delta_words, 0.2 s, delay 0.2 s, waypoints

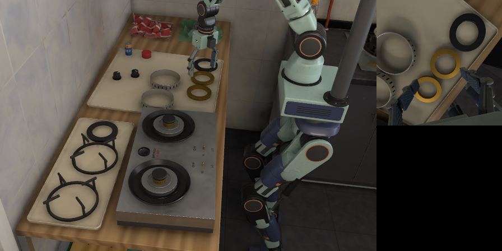R 106 910 1533, -1 100 0, 76 1 65, 119. Base. Camera 1785, 3 62 78, 100 -5 0

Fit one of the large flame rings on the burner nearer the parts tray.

R right 9 down 28 away 28 cw 1 B500500500
